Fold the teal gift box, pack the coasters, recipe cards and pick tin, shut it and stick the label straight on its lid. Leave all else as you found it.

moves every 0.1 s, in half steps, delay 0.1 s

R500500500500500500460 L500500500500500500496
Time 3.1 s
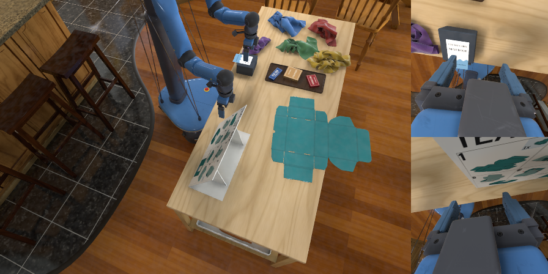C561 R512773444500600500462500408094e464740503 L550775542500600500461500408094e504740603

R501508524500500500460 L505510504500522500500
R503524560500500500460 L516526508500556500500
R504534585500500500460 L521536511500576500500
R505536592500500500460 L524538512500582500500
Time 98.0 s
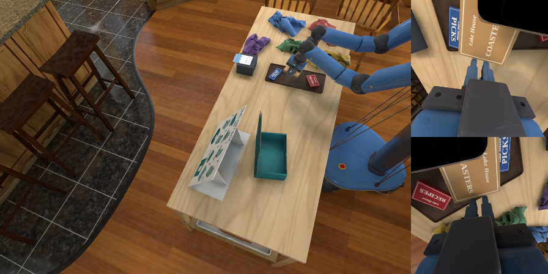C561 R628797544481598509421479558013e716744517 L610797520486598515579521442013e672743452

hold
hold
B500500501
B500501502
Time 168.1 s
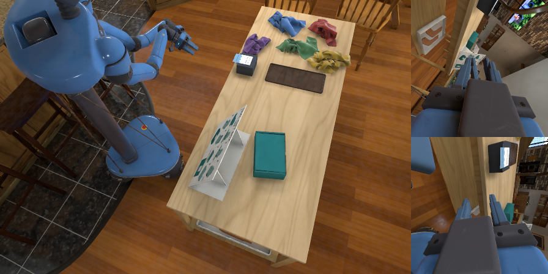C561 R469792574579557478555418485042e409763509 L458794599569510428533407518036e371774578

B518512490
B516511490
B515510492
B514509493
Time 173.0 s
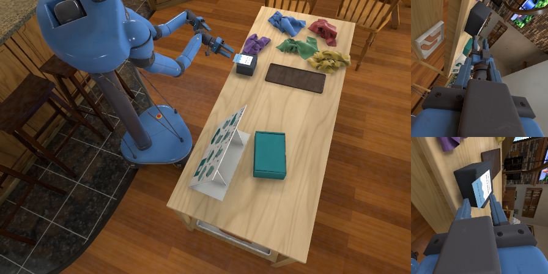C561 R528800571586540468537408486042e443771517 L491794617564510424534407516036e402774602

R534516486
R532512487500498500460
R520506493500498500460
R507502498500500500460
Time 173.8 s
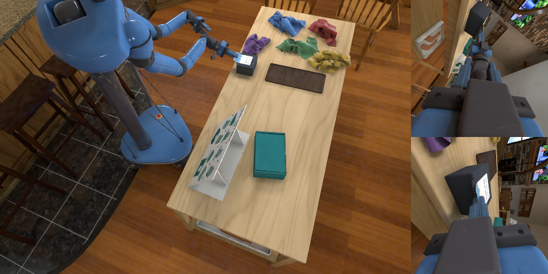C561 R536802568588536469534407487000e447770517 L490794617564510424534407516036e402773602

hold
hold
hold
R496468499 L474500488500500500464
R496424501 L449500473
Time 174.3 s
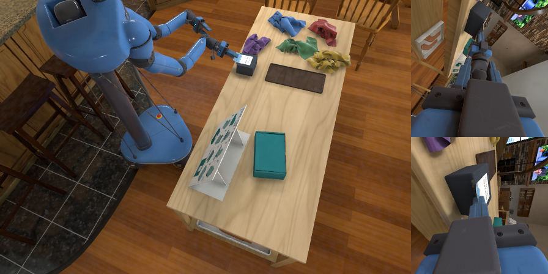C561 R536802568588536468533407488000e447770517 L490794617564510424534407516036e402774602

R489394503 L436500466
R477398501 L440496467
R449424506 L464498481
R423450512500500502500
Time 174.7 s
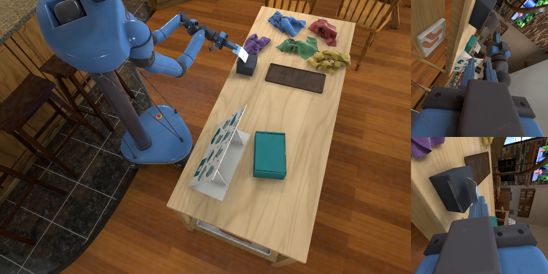C561 R534783569587538469536407487000e446771516 L479794611564510424534407516015e392781592

R414472516499492514500
R416482516497482528500
R422490518498466543500
R427494519501448554500
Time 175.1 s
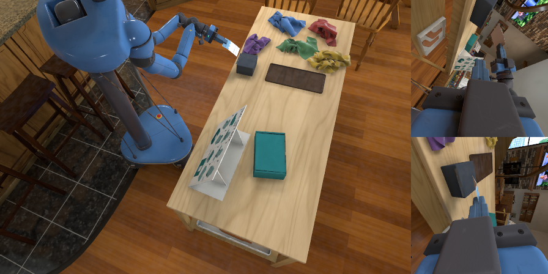C561 R516775572584547475546412491000e439773516 L477794610564510424534407516000e391782592

R433494523504432550500
R434494525509424539500
R434490525514420526500
R434486525519418515500
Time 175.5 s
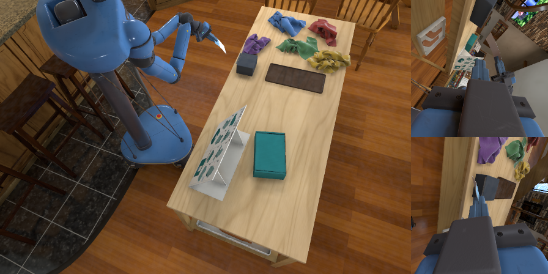C561 R501774576566574512572433518000e437778509 L477794610564510424534407516000e391782592

R436484526524418502500
R439482524529420493500
R439480522533422483500
R439478520537426474500
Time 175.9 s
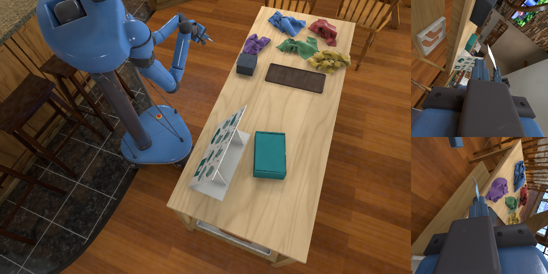C561 R487770582541570558553429547000e435784495 L477794610564510424534407516000e391782592

R440478518541432467500
R445478515540440464500
R467484508526464478500
R491496502510488492500
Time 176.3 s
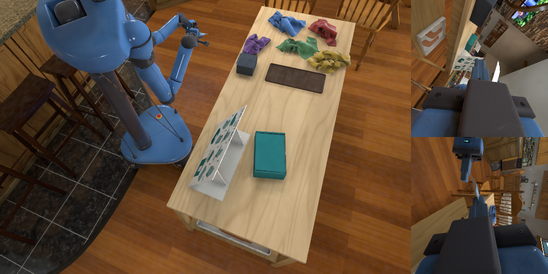C561 R474765585515542589510409541000e428788480 L477794610564510424534407516000e391782592

L500500500
hold
R500500500
hold
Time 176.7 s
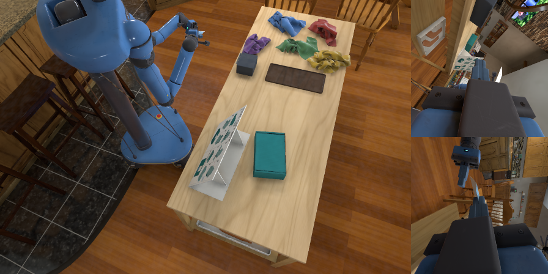C561 R473765586512538592504407537000e427788478 L477794610564510424534407516000e391782591

hold
L498500500
hold
hold
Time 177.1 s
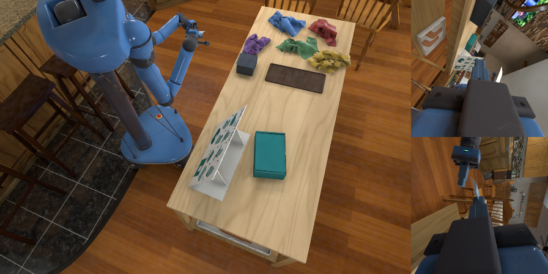C561 R473765586512538592505407537000e427788478 L477794610564510424534407516000e391782591

hold
B499500501
B497498502
B494496503
B490494504
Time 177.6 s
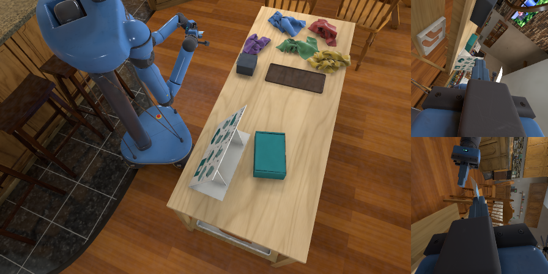C561 R472765586511538592505407538000e427788478 L476794610564510424534407516000e390782591

B487493506
B485490507
B482488509
B479487511
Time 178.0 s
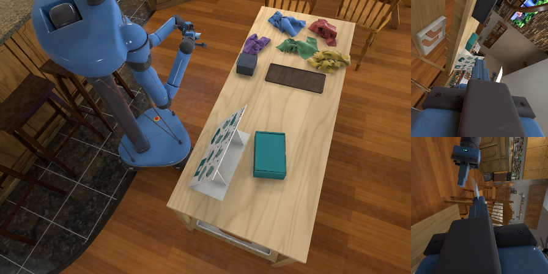C561 R467765581510538592504407538000e425788473 L471794605566510425533407517000e386782586

B477485512
B474483513
B471481515
B468480517
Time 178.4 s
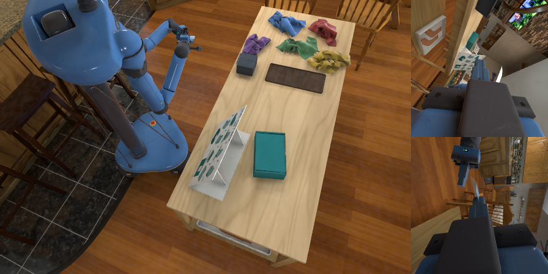C561 R458765573506538592502407538000e420788464 L461794598569510428533407518000e377782575

B466478518
B464476518
B461474520
B459473521
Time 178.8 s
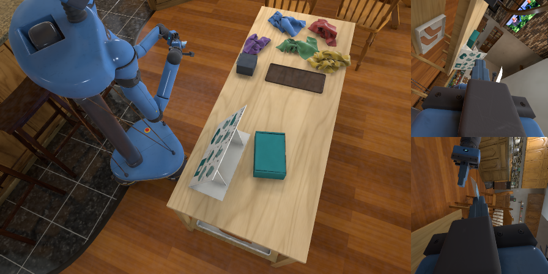C561 R446765562501538593500407538000e414788451 L447794586572510432532407520000e365782560

B457471522
B455470523
B452469525
B451468525
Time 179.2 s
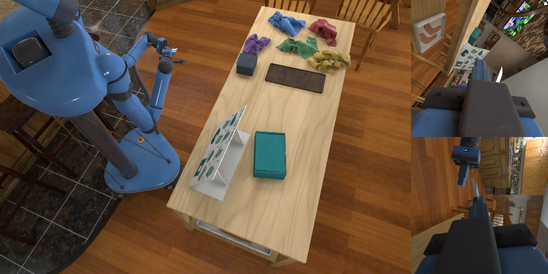C561 R431765546494538592498407538000e407788434 L431794570577510437530407522000e351782539

B449466526
B448465527
B447465528
B446464528
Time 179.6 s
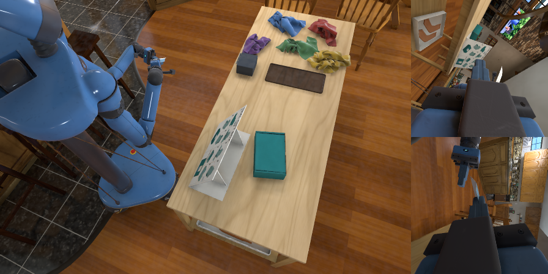C561 R415765526487538592495407537000e401788413 L413794550582510443528407525000e336782513

B445463529
B443462529
B442462530
B442461530
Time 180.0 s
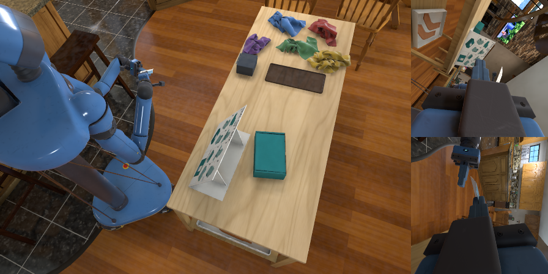C561 R400765503479538590491407537000e395788389 L396794527587510451526407527000e323782483

B442461530
B441461530
B441461531
B441460531
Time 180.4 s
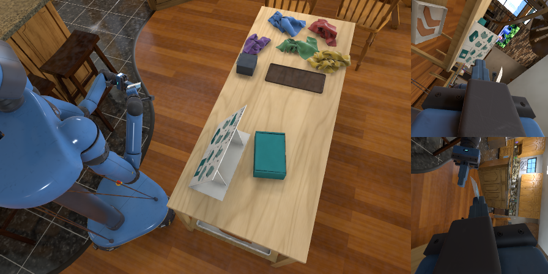C561 R386765477471538588488407536000e392788364 L379794501591510459523407529000e311782451

B441460531
B441461530
B442461530
B442461530
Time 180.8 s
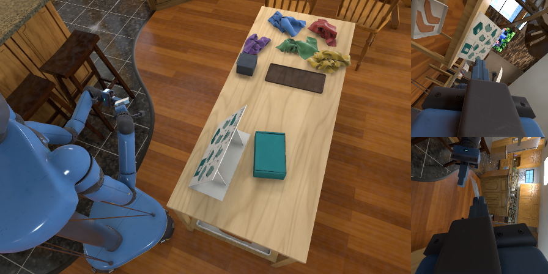C561 R375765450463538585485407534000e391788338 L366794473594510468521407531000e302782417

B443462530
B444463529
B445463528
B446464528
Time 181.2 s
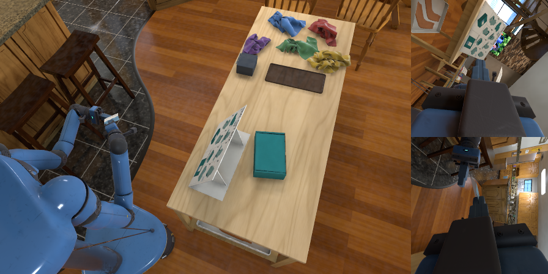C561 R366765423455538581482407533000e393788313 L355794445597510477518407533000e297782383

B447465528
B449466526
B450467525
B452468525
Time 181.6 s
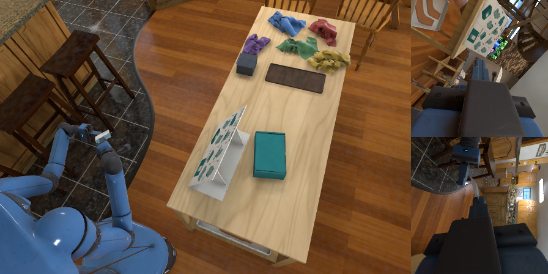C561 R361765401449538577479407531000e397788290 L349794422598510484515407534000e295782352

B454470524
B456471523
B458472522
B460473521
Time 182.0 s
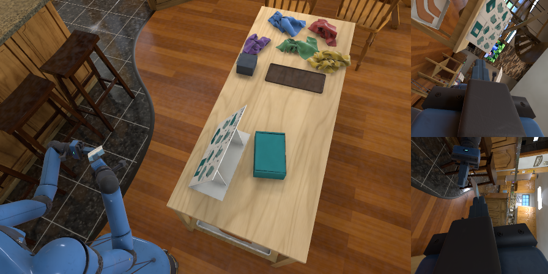C561 R357765378444538574477407530000e401788270 L344794398599510491513407535000e295782325

B462475519
B464477518
B467479517
B470481516
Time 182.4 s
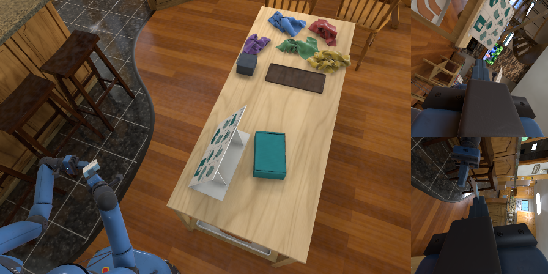C561 R356765357439538570475407528000e406788254 L341794376599510498510407536000e297782302

B472482514
B475484513
B478485511
B480487510
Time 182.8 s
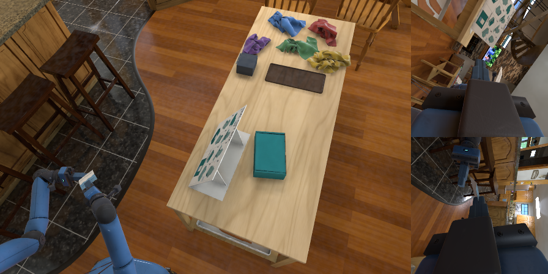C561 R355765344436538567474407527000e410788242 L339794363599510502509407536000e299782286

B483489509
B486492507
B490494505
B493495504
